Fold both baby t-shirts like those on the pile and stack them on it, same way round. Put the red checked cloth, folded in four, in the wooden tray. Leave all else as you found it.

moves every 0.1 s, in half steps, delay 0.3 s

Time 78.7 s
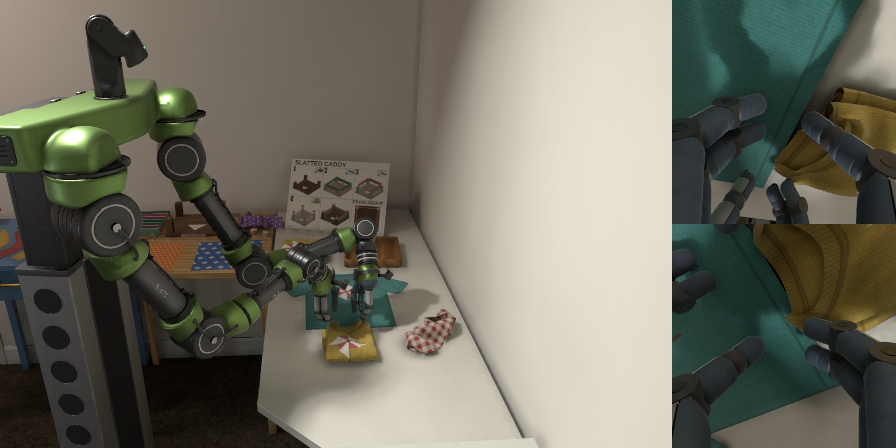C523 R495721603520597510461517410029t500476646i512522647m488523647e421680516 L517722607486599492531497405027t500522646i512479647m488479647e438683603

R482462486 L509462507501500492500t500501500
R482464486 L509464505
R484466488 L507468505499500494500
R486472490 L505472503499500494500
R489480493
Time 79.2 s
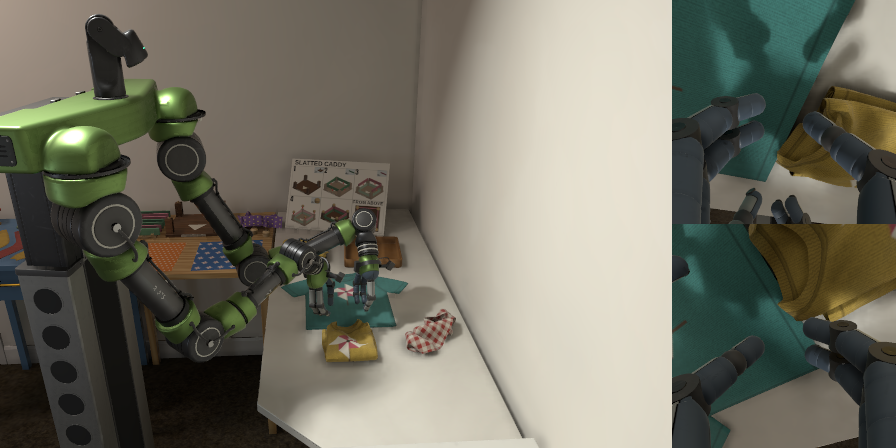C523 R491714601520597510461517410029t500476646i512523647m488523647e419682515 L519715609491599493531496405029t500523646i512478647m488478647e439683604

L500488502
L500494500
R498498498
hold
hold
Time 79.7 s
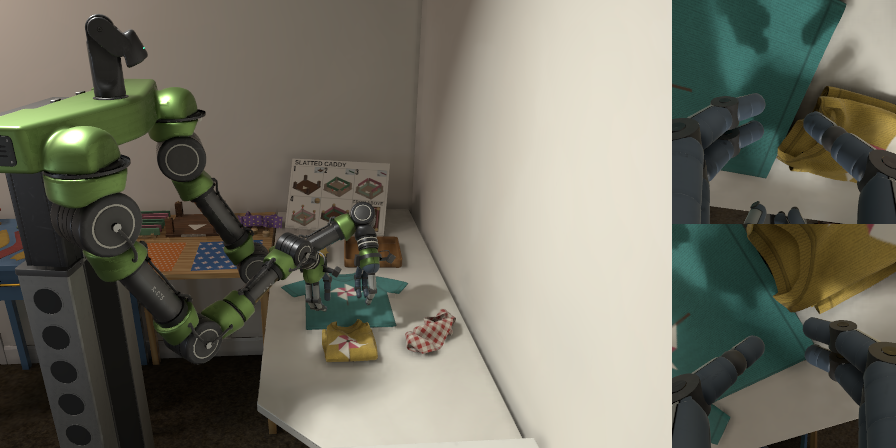C523 R489710600520597510461517410029t500476646i512523647m488523647e418682514 L520711610494600492530495405029t500524646i512478647m488477647e440682605

R498494498 L498494498
R498484498e502484502 L498484498e502486500
R498468498e502468502 L498468498e502468500
R498450498e502452502 L498450498e502452500
R498434498e505444503 L498436498e504444501
R498432498e505442503 L498432498e504442501
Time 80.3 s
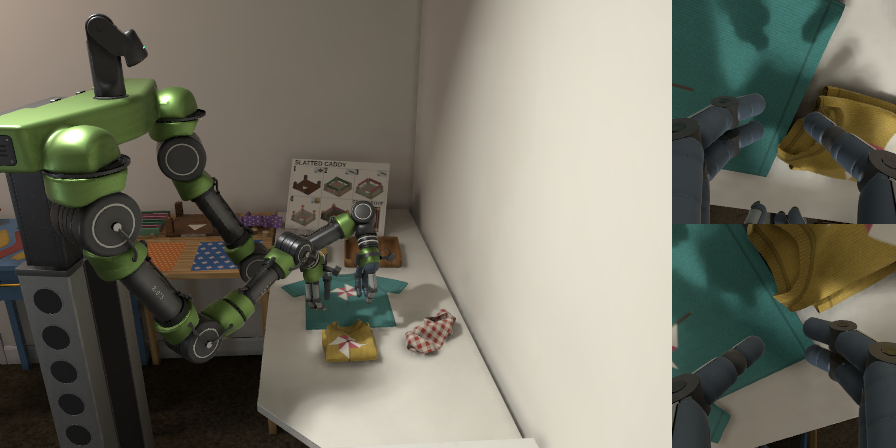C523 R489709600520597510461517410029t500476646i512523647m488523647e418682514 L520710610493600492530495405029t500524646i512478647m488477647e440682605

R500436498e504442501 L498436498e504442501
R500440498e502442502 L498440498e504442499
R498442498e502442502 L498440498e502442500
R498442498e502442500 L498442498e502442500
R498444498e502442500 L498444498e502442500
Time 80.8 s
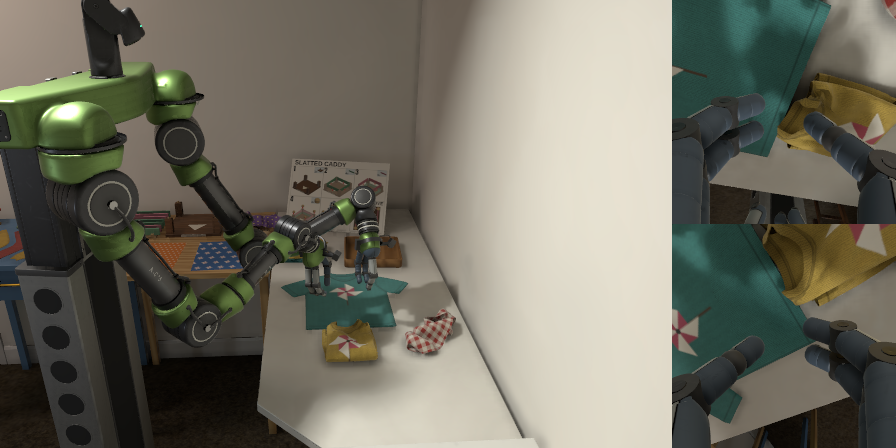C523 R490696600520597510461517410029t500476646i512523647m488523647e418672514 L520698610494600492530495405029t500524646i512478647m488477647e441671605

R498446498e502442500 L498446498e502442500
R498454498e500444498 L498452498e500444500
R498466498e500456498 L498466498e500456498
hold
hold
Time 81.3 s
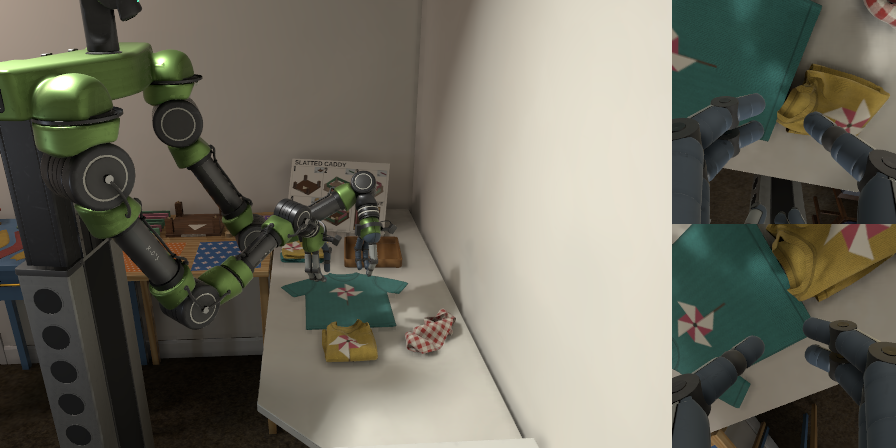C523 R490685600520597510461517410029t500476646i512523647m488523647e418660514 L520687610494600492530495405029t500524646i512478647m488477647e441660605

hold
hold
R495498480 L495502482504502499500t500501500i500499500m500499500
R492500461500498502500 L491508467508504499500t500502500i500498500m500498500
R490502441498498502500 L487514453512506498500
R490502429498496502500 L486514447512508498500t500502500i500498500m500498500
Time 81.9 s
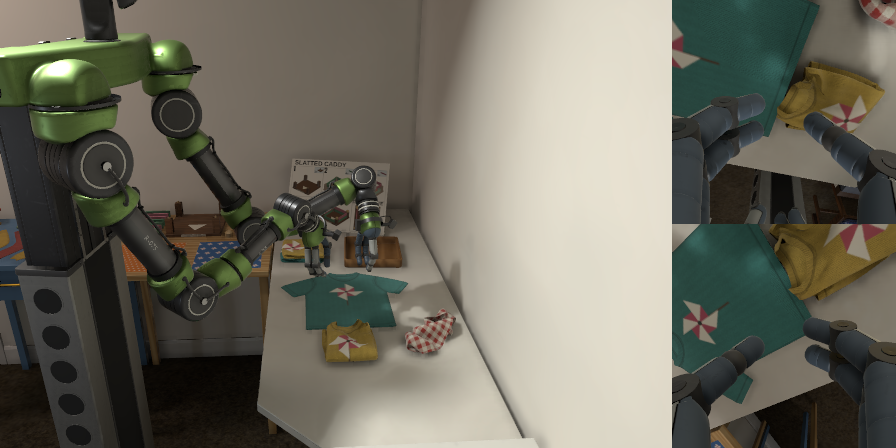C523 R490682600520597510461517410029t500476646i512523647m488523647e418655514 L520684610493600492530495405029t500524646i512478647m488477647e440655605

R489502421496496503500 L486516447512508496500
R488504415 L489516449512508496500t500502500i500498500m500498500
R487504409496498503500 L487518449512506496500
R488504403496496503500 L487516449510506499500t500502500i500498500m500498500
R485504395497496505500 L487516449510506499500
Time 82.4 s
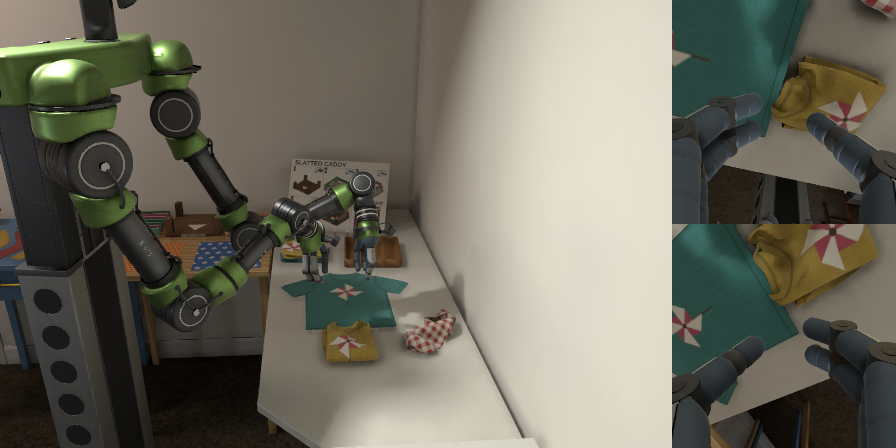C523 R488683589519598509462516409029t500476646i512523647m488523647e415658507 L519687602494600499527501404034t500526646i512475647m488475647e437657600

R485504391497496505500 L488516447512506498500t500502500i500498500m500498500
R484506387497496505500 L488518447512508496500t500501500
R486506385494496503500 L489518449512506496500t500501500
R486506385494496503500 L487518453508506499500i500499500
R486506385494496503500 L490516459506504499500t500501500i500499500m500499500
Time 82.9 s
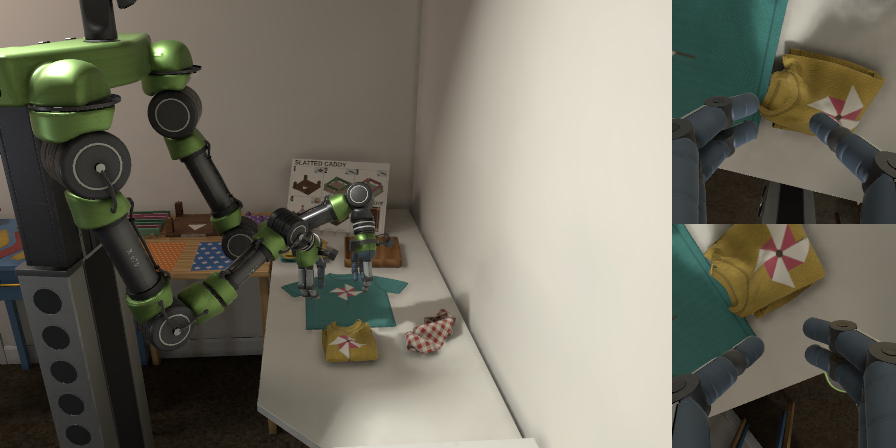C523 R486684570516598508464513408029t500476646i512523647m488523647e409662496 L517691592496600507522508403039t500528646i512473647m488473647e433659595

R484506385497496505500 L490518459506504501500i500499500
R484506385497496505500 L490522455506504501500t500502500i500498500m500498500
R484504385497496505500 L488526447508506501500
R484506387494496503500 L488528443508506501500t500502500i500498500m500498500
R485506391494496503500 L488530441508506501500
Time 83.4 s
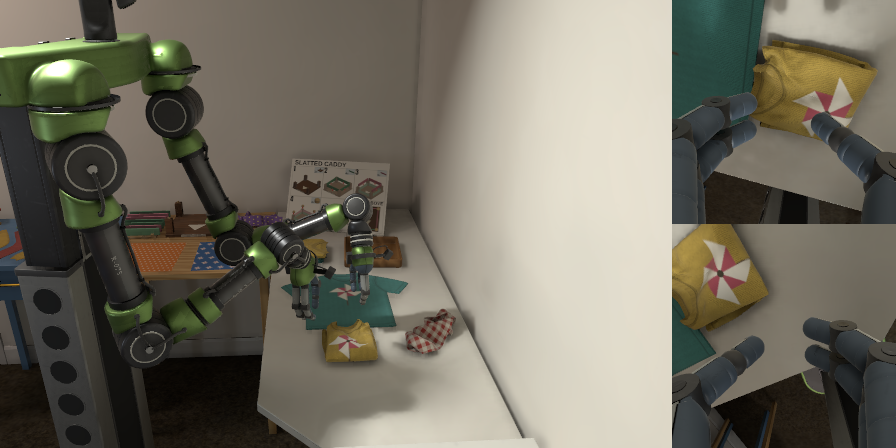C523 R483685546514599505467510406029t500476646i512523647m488523647e400664487 L515694583497599514519514403041t500530646i512472647m488472647e430660592

R485506397494496503500 L488530441508504501500t500502500i500498500m500498500
R486504401 L489530439508504501500
R487504407497498505500 L490530441508504501500t500502500i500498500m500498500
R488504413497496505500 L488528443506506501500
R489504421 L488526447506506499500
